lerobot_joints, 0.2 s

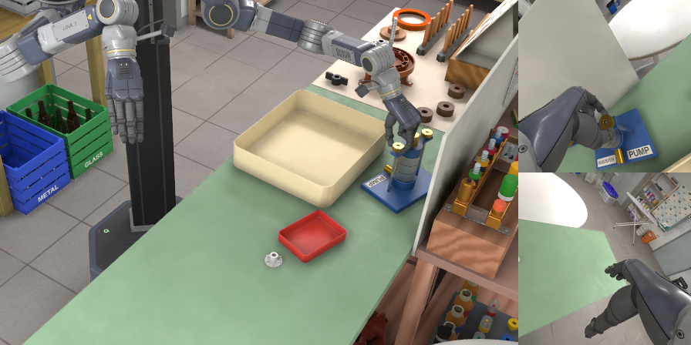R joints 17 99 -60 77 60 -100 52, 573 -55 394, 0 0 -100, 100 0 0, 96, tips 15 -12 123, 21 106 124, 4 106 125, -13 107 122, -28 104 102. L joints 83 71 -67 71 54 -68 17, 477 626 179, 0 0 -100, -81 -58 0, 12, tips 15 -29 124, 16 -67 125, 7 -44 65, -10 -41 58, -21 -41 53. Torso joints 593. Base. Camera 1816 -82 1268, -75 19 -64, 21 98 5
{"right_j1.pos": 16.7, "right_j2.pos": 98.9, "right_j3.pos": -60.2, "right_j4.pos": 77.4, "right_j5.pos": 59.5, "right_j6.pos": -100.5, "right_j7.pos": 51.6, "right_grip.pos": 100, "right_thumb_x.pos": 15.0, "right_thumb_y.pos": -12.0, "right_thumb_z.pos": 123.1, "right_index_x.pos": 21.1, "right_index_y.pos": 105.6, "right_index_z.pos": 124.2, "right_middle_x.pos": 4.0, "right_middle_y.pos": 106.3, "right_middle_z.pos": 125.3, "right_ring_x.pos": -12.5, "right_ring_y.pos": 106.7, "right_ring_z.pos": 121.6, "right_little_x.pos": -28.1, "right_little_y.pos": 104.4, "right_little_z.pos": 102.2, "left_j1.pos": 83.4, "left_j2.pos": 70.8, "left_j3.pos": -67.2, "left_j4.pos": 70.9, "left_j5.pos": 53.5, "left_j6.pos": -68.0, "left_j7.pos": 17.0, "left_grip.pos": 13, "left_thumb_x.pos": 15.3, "left_thumb_y.pos": -28.6, "left_thumb_z.pos": 124.1, "left_index_x.pos": 15.7, "left_index_y.pos": -67.4, "left_index_z.pos": 124.9, "left_middle_x.pos": 6.7, "left_middle_y.pos": -43.9, "left_middle_z.pos": 65.3, "left_ring_x.pos": -9.5, "left_ring_y.pos": -40.8, "left_ring_z.pos": 57.8, "left_little_x.pos": -21.3, "left_little_y.pos": -40.5, "left_little_z.pos": 52.7, "t1.pos": 593.3, "forward.pos": 0.0, "left.pos": 0.0, "turn_left.pos": 0.0}

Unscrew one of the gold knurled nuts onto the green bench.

{"right_j1.pos": 16.8, "right_j2.pos": 98.7, "right_j3.pos": -60.2, "right_j4.pos": 77.7, "right_j5.pos": 59.5, "right_j6.pos": -100.5, "right_j7.pos": 51.7, "right_grip.pos": 100, "right_thumb_x.pos": 14.9, "right_thumb_y.pos": -12.0, "right_thumb_z.pos": 123.1, "right_index_x.pos": 21.1, "right_index_y.pos": 105.6, "right_index_z.pos": 124.2, "right_middle_x.pos": 3.9, "right_middle_y.pos": 106.3, "right_middle_z.pos": 125.3, "right_ring_x.pos": -12.6, "right_ring_y.pos": 106.7, "right_ring_z.pos": 121.6, "right_little_x.pos": -28.2, "right_little_y.pos": 104.3, "right_little_z.pos": 102.2, "left_j1.pos": 82.8, "left_j2.pos": 72.4, "left_j3.pos": -68.0, "left_j4.pos": 72.4, "left_j5.pos": 50.8, "left_j6.pos": -70.6, "left_j7.pos": 25.4, "left_grip.pos": 0, "left_thumb_x.pos": 16.1, "left_thumb_y.pos": -41.3, "left_thumb_z.pos": 120.9, "left_index_x.pos": 17.3, "left_index_y.pos": -53.7, "left_index_z.pos": 121.2, "left_middle_x.pos": 6.7, "left_middle_y.pos": -44.4, "left_middle_z.pos": 63.6, "left_ring_x.pos": -10.1, "left_ring_y.pos": -41.7, "left_ring_z.pos": 56.6, "left_little_x.pos": -21.1, "left_little_y.pos": -41.1, "left_little_z.pos": 51.8, "t1.pos": 594.4, "forward.pos": 0.0, "left.pos": 0.0, "turn_left.pos": 0.0}
